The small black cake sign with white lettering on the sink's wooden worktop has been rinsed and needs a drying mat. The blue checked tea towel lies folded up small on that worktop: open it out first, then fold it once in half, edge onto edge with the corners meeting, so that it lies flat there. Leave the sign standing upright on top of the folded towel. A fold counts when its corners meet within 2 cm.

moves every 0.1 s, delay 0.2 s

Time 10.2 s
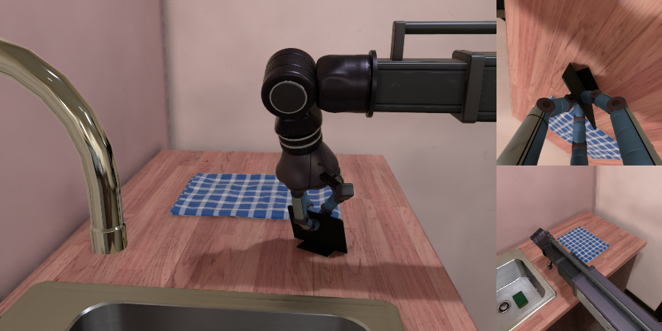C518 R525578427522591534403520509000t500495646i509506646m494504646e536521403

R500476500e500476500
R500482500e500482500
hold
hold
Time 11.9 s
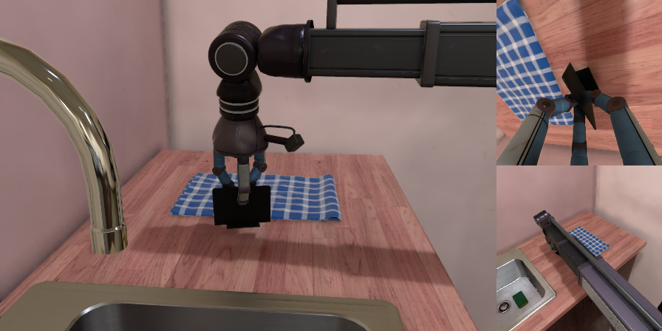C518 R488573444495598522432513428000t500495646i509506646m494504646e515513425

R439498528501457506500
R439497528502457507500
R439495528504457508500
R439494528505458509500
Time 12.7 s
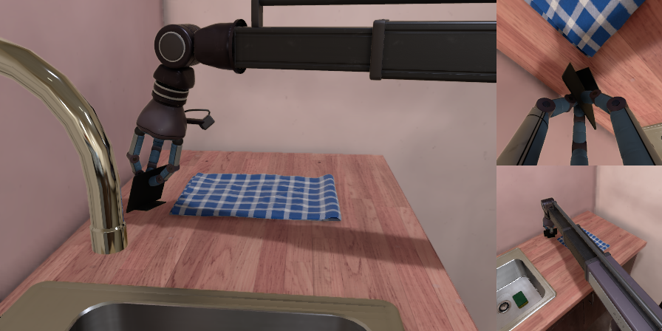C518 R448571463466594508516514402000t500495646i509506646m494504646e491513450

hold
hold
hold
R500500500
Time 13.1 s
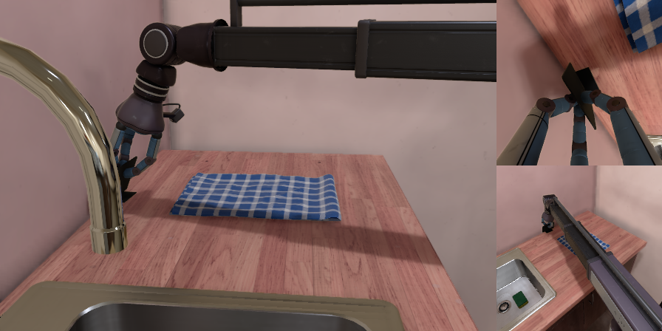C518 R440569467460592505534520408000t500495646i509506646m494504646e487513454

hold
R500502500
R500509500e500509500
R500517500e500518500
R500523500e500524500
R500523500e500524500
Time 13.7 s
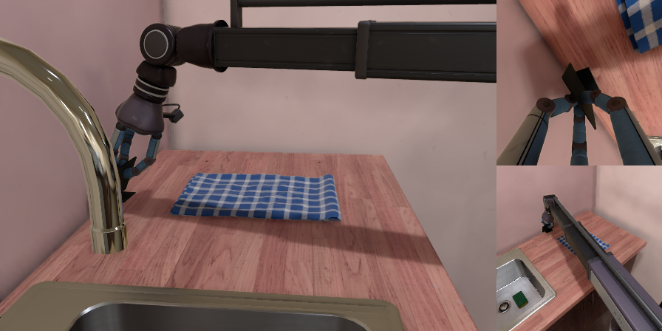C518 R440572467460591505533520408000t500495646i509506646m494504646e487515454

R500517500e500518500
hold
hold
hold
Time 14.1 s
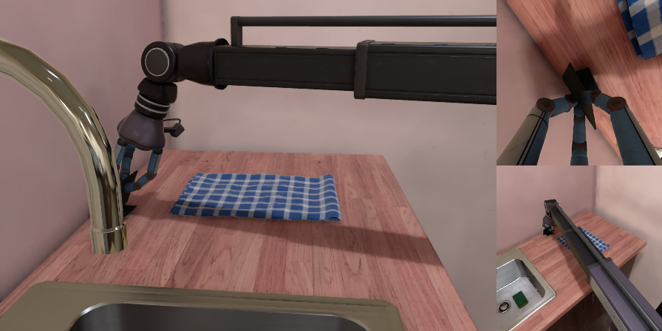C518 R439578467460591505533520408000t500495646i509506646m494504646e487522454

hold
Rt500505497i494496496m507496496
Rt500501500i499500500m501500500
Rt500499500i501500500m499500500
Rt500498500i501501500m499501500
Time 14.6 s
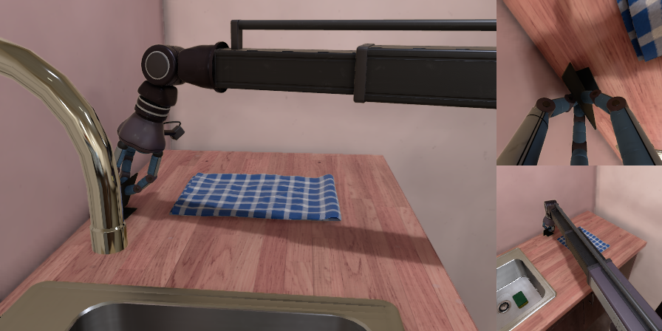C518 R439578467460591505533520408001t500494646i509506646m493504646e487522454

Rt500498499i501501499m498501499
Rt500497499i502501499m498501499
Rt500490500i508504500m493504500
Rt500485501i512507501m488507501
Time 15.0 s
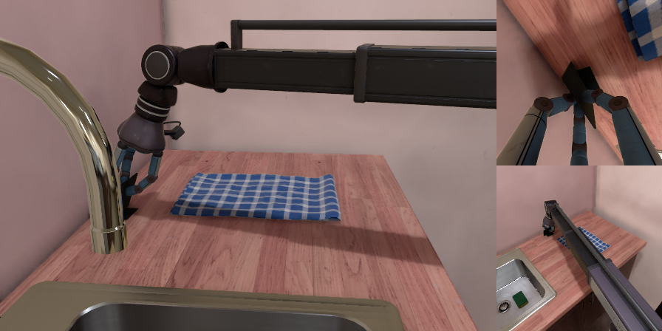C518 R439578467460591505533520408005t500492646i511507646m491505646e487522454

Rt500483501i514508501m486508501
Rt500488500i509505500
Ri504502500
hold
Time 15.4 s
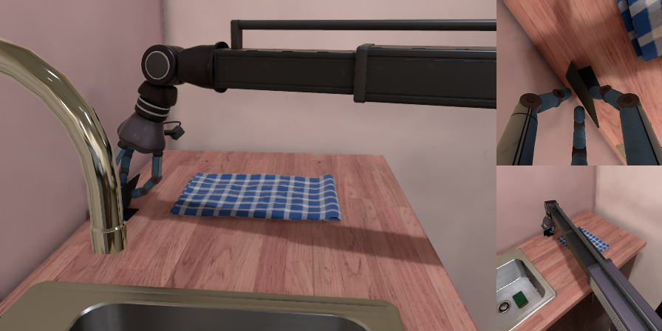C518 R439578467460591505533520408038t500473647i525515646m477513647e487522454

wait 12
R500498499
R500491499e500491499
R500482500e500482500
R500474500e501476500
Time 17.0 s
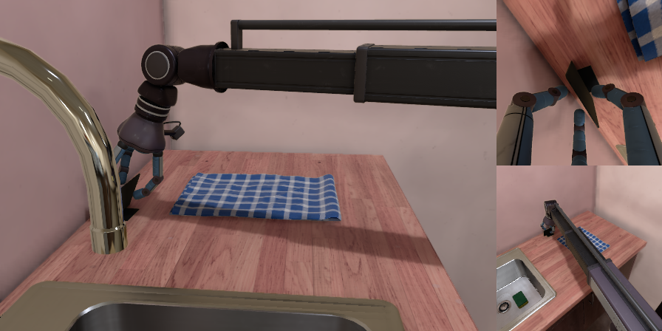C518 R439577466460591505533520408040t500472646i525515647m476514647e487521454

R500471500e500472500
R500475500e500475500
R500483500e500483500
hold
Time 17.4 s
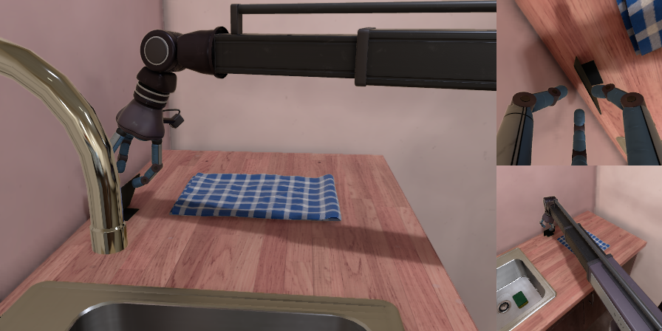C518 R439568466460591505533520408040t500472646i525515647m476514647e487512454

hold
hold
R512500501t500499500i501500500m498501500
R526500503t500493500i505503500m494504500
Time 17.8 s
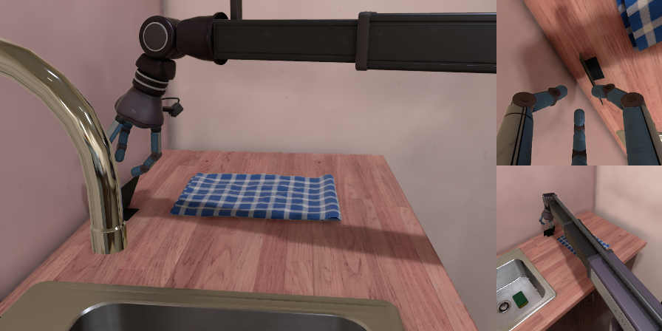C518 R439567467460591505533520408040t500472646i525515647m476514647e487510454

R544500506t500488500i510506500m489506500
R556500510t500484500i514508500m486508500
R562503515500500497500t500482500i516509500m484509500
R563505519499500493500t500482500i517509500m483509500
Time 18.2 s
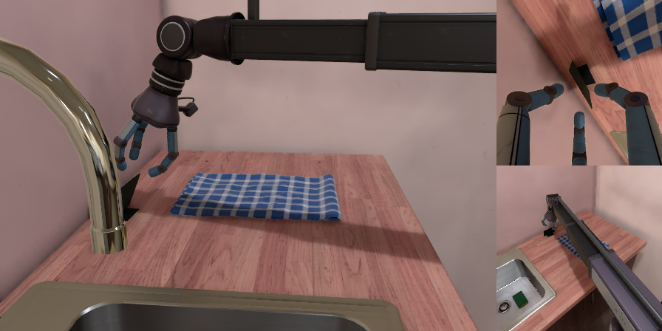C518 R452567468460591505533520408061t500461646i533519647m467519647e499510455

R561509522499500488500t500483500i515509500m484509500
R560510525498500484500
R559510527498500483500
R559508528498500483500
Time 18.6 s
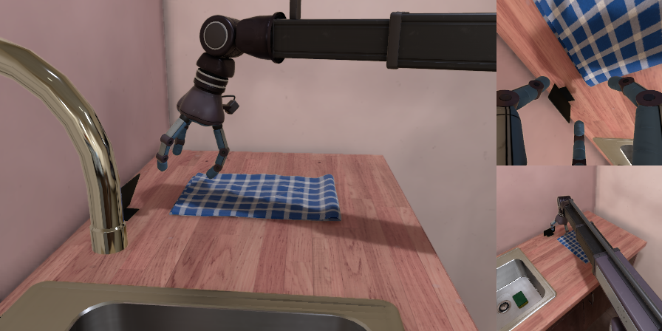C518 R473569475470595504535515408103t500440647i551530647m448530647e514510461

R559506528498500483500
R558504528498500484500i501500500
R550502525499500486500
R540501520499500488500
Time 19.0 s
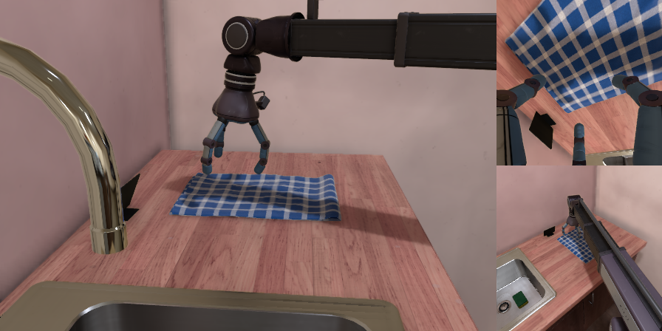C518 R494572484489599501537505407107t500438647i553531647m447531647e522510470

R524500512
R512500506
hold
hold
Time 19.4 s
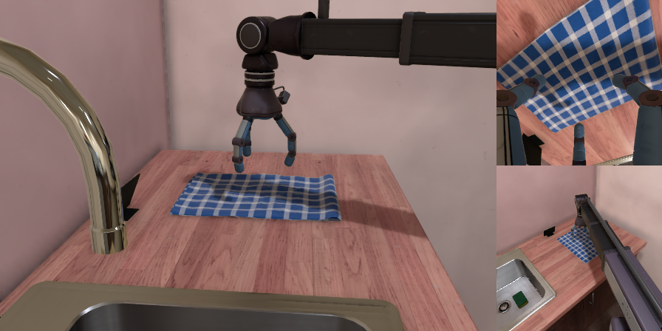C518 R505572489499600500538500407107t500438647i553531647m447531647e526510475

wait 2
R499502500
R499509500e499509500
R500518500e499518500
R500527500e500524500
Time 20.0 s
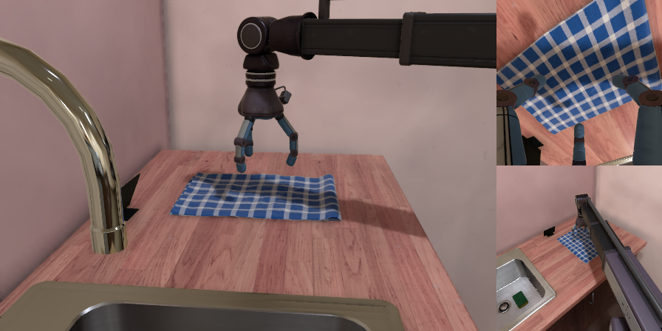C518 R505573489500600500538500407107t500438647i553531647m447531647e526511475

R500533500e500528500
R500535500e499528500
R500534500e499528500
R500530500e500528500
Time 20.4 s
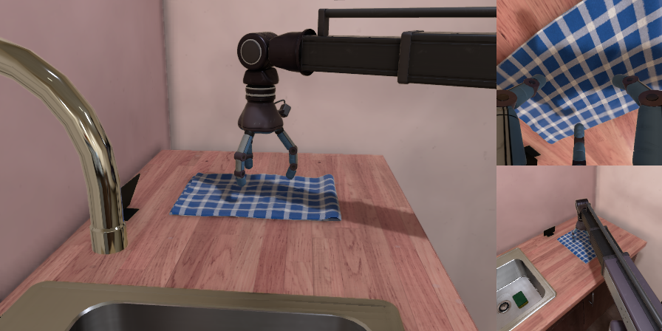C518 R505583489500600500538500407107t500438647i553531647m447531647e526520475

R500522500e499522500
hold
hold
Rm501501500
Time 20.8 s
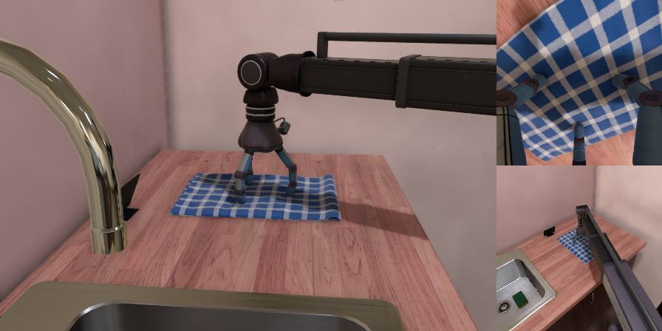C518 R505589489500600500538500407107t500438646i553530646m446530646e526528476

R499502500i501501501
Rm502501501
Rt500501501
Ri501502501
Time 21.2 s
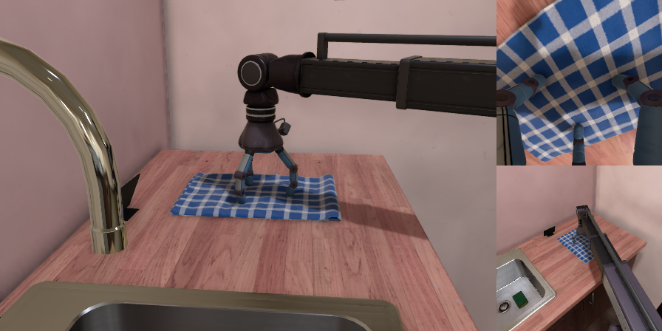C518 R505589489500600500538500407107t500438647i553530646m446530646e526528476

R499501500m502502501
hold
Rt500502501m502502502
Ri501502502m503502502
Rt500502500
R499501500i502503502
hold
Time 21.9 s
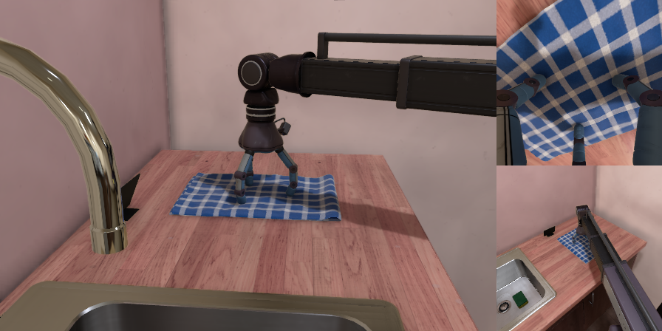C518 R505589489500600500537500407107t500438647i553530646m446530647e526528476

Ri502503501
hold
R504501502501503501500t500499500i503503500m502502501
R510501506501509501500
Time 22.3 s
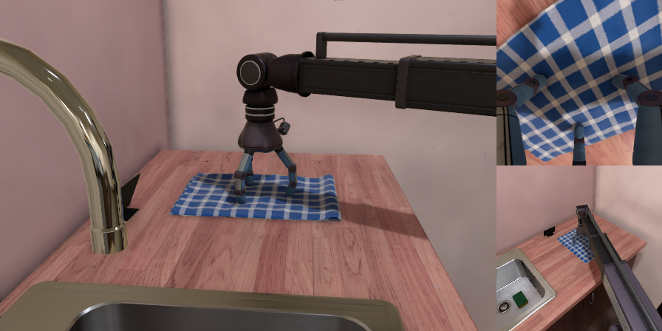C518 R505589490500600499537499407107t500439647i553531647m446531647e525528476

R519501513501518500500i504504500m501502501
R529501520501528500500
R535501525501534500500t500497500
R538501528501537500500i506502500
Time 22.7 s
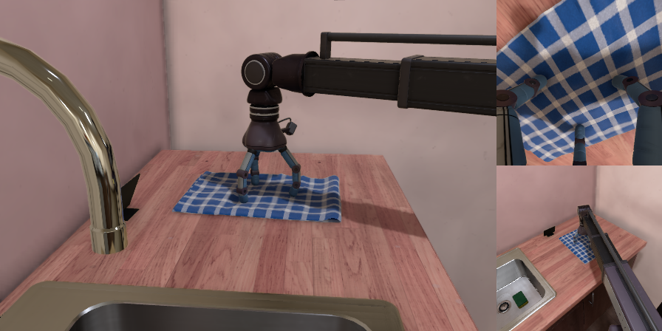C518 R510589492500600499522499402108t500440646i552533647m445534647e530528478

R539501530501538500500t500495500i506500500m503498500
R540501530501539500500t500494500i507499500
R540501529501539500500t500493500i506498500m502497500
R539501528501539500500i506497500m501496500
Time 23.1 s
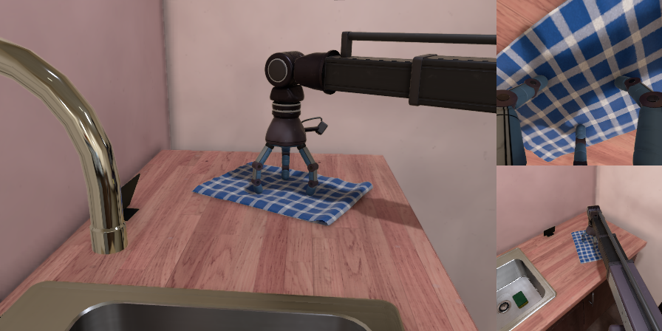C518 R524589502499600499473499404109t500440646i554535647m447534646e541528485

R538501528501538500500t500493500i506496500m500496501
R538501528501538500500t500493500i505496500
R539501529501538500500t500493500i504496500m499496501
R539501529501538500500t500493500m498495501
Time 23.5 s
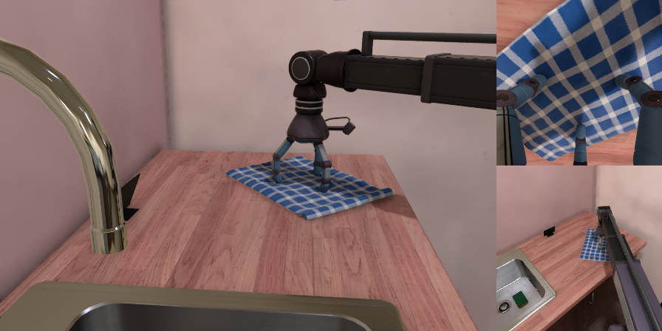C518 R535589509499600500439500421109t500439647i556533646m448533646e553528492

R536501527501535499500t500493500i502497501m497495501
R531501523500530499500i501497501m496495501
R522501517500522500500
R513501511500513500500i500498501m495495501
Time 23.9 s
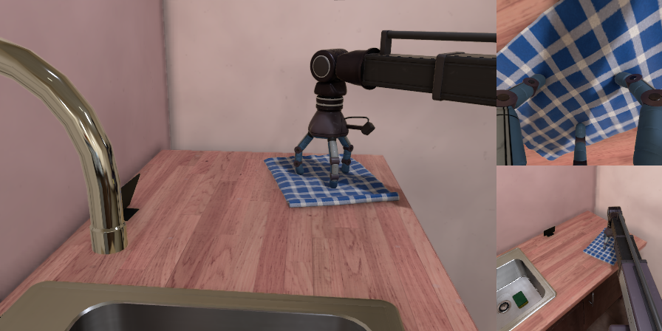C518 R547589517499600500413500451110t500437647i558531646m449532647e563528499

Ri499498501m495496500
Ri498499501m494496500
hold
R502501503i497499501m493496500
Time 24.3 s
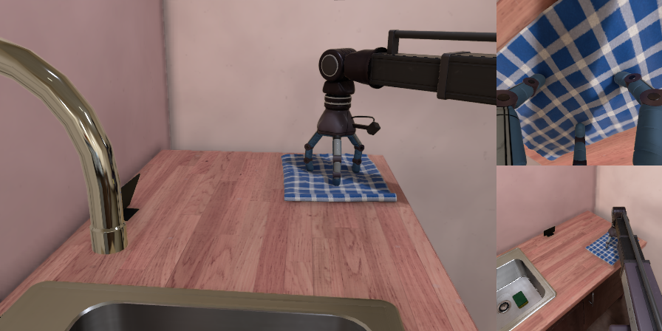C518 R550589519499600500408499461110t500437647i557531647m447531647e566528500

Rt500494499
Ri497499500
Rt500494499i497499500m493497499
Ri497500500
R501496503i497500501e500495500
R501488503m495499500e500487500
R501479502t500497500m496501500e500479500
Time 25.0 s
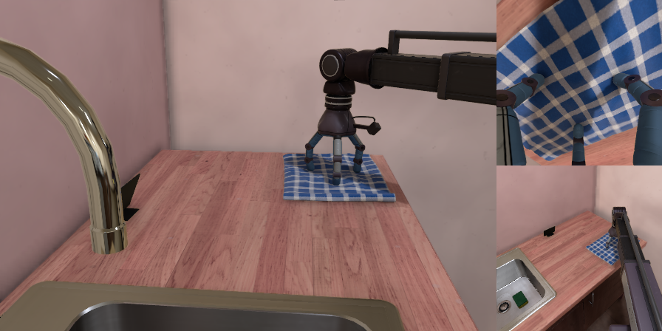C518 R550589519499600500408499461110t500436646i555531646m445529646e566528500

R500474500t500503500i500500501m502503500e500475499
R500478499t500505501i501501500m505503501e500478499
Rm505502500
R500495500t500503500
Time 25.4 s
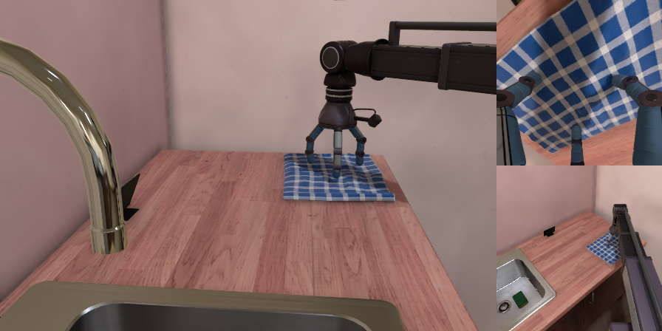C518 R550583520499600500408500462113t500433646i553531647m442530646e566520501

hold
hold
hold
R501500508500492500500t500502500i498499499m503498500
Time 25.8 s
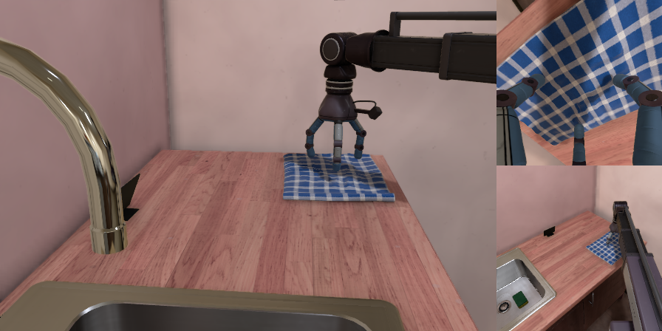C518 R550581520499600500408500462109t500437646i554531647m446531646e566519500

R501500517500483499500t500508500i494496499m508495500
R502500529500471499500t500511500i491494499m511494500
R502500537500463499500t500510500i489494500m511494500
R502500542500457500500t500507500i489494500m511494500
